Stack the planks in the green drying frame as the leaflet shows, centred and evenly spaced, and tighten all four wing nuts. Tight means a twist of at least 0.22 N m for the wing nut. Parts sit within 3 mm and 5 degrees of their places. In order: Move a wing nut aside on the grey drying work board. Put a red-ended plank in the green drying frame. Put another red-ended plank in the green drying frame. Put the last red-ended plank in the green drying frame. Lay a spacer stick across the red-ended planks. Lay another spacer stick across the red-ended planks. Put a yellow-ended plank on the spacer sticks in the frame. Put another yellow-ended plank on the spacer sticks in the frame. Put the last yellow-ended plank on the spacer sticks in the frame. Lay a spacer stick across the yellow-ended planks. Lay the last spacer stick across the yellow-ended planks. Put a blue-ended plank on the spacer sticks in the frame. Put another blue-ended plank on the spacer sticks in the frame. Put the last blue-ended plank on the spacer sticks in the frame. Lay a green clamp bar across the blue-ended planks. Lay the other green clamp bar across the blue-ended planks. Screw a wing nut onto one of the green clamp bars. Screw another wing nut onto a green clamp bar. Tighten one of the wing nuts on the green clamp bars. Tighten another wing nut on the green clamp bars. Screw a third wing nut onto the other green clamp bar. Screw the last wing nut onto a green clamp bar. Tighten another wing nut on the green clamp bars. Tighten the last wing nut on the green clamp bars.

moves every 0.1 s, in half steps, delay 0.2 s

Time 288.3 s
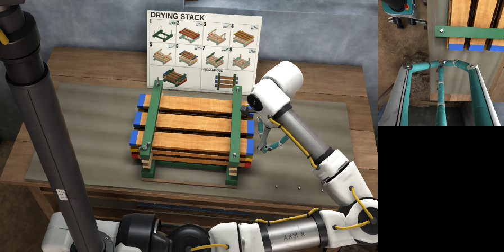C554 R553770428500600500556500583010t500488699i511507699m492505699e591723349

R429502505
R449504503
R466504501
R480502499
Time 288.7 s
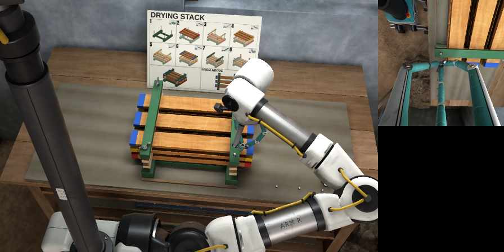C554 R537770429500600500556500583010t500488699i511507699m492505699e589715357

hold
hold
hold
Ri485492494m512495495
